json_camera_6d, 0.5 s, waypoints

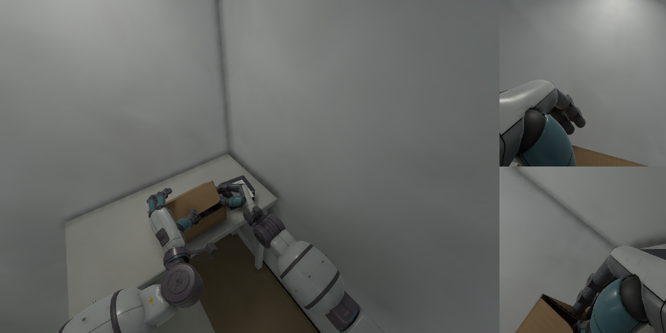R -125 103 773, -97 -9 22, 23 -63 74, 9, tips 20 39 154, 30 68 154, 6 70 154. L -229 120 644, 0 -34 94, 75 62 22, 82, tips 20 -6 153, 30 -108 155, 6 -108 154. Base. Camera 710, 0 -76 -65
{"right": {"position": [-0.125, 0.103, 0.773], "rotation": [-0.071, -0.769, -0.636, 0.227, -0.633, 0.740], "gripper": 0.009, "thumb": [0.020, 0.039, 0.154], "index": [0.030, 0.068, 0.154], "middle": [0.006, 0.070, 0.154]}, "left": {"position": [-0.229, 0.120, 0.644], "rotation": [0.661, -0.707, -0.252, 0.750, 0.622, 0.223], "gripper": 0.082, "thumb": [0.020, -0.006, 0.153], "index": [0.030, -0.108, 0.155], "middle": [0.006, -0.108, 0.154]}, "base": [0.000, 0.000, 0.000]}

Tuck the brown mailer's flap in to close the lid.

{"right": {"position": [-0.096, 0.115, 0.760], "rotation": [-0.073, -0.767, -0.638, 0.213, -0.637, 0.741], "gripper": 0.013, "thumb": [0.020, 0.037, 0.154], "index": [0.030, 0.070, 0.155], "middle": [0.005, 0.072, 0.154]}, "left": {"position": [-0.230, 0.120, 0.645], "rotation": [0.665, -0.704, -0.248, 0.747, 0.625, 0.227], "gripper": 0.081, "thumb": [0.019, -0.007, 0.153], "index": [0.030, -0.108, 0.155], "middle": [0.006, -0.108, 0.154]}, "base": [0.000, 0.000, 0.000]}
